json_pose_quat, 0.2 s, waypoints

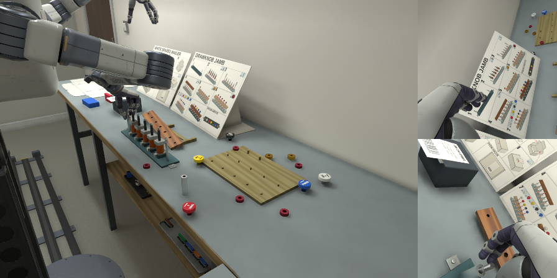R 365 175 82, 5 0 -100, 77 64 4, 26, tips 14 27 124, 24 67 125, 7 68 125, -10 42 61, -22 40 55. L 511 377 432, 0 0 -100, -77 64 0, 96, tips 15 12 123, 21 -106 124, 4 -106 125, -13 -107 122, -28 -104 102. Base. Camera 148 -1027 509, 40 81 -42, 90 -44 -1
{"right": {"position": [0.365, 0.175, 0.082], "rotation": [0.022, 0.426, 0.904, 0.009], "gripper": 0.026, "thumb": [0.014, 0.027, 0.124], "index": [0.024, 0.067, 0.125], "middle": [0.007, 0.068, 0.125], "ring": [-0.010, 0.042, 0.061], "little": [-0.022, 0.040, 0.055]}, "left": {"position": [0.511, 0.377, 0.432], "rotation": [0.000, -0.423, 0.906, 0.001], "gripper": 0.096, "thumb": [0.015, 0.012, 0.123], "index": [0.021, -0.106, 0.124], "middle": [0.004, -0.106, 0.125], "ring": [-0.013, -0.107, 0.122], "little": [-0.028, -0.104, 0.102]}, "base": [0.000, 0.000, 0.000]}

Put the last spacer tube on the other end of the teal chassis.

{"right": {"position": [0.366, 0.167, 0.131], "rotation": [0.023, 0.430, 0.903, 0.009], "gripper": 0.027, "thumb": [0.015, 0.027, 0.124], "index": [0.024, 0.067, 0.126], "ring": [-0.010, 0.041, 0.065], "little": [-0.021, 0.039, 0.058]}}
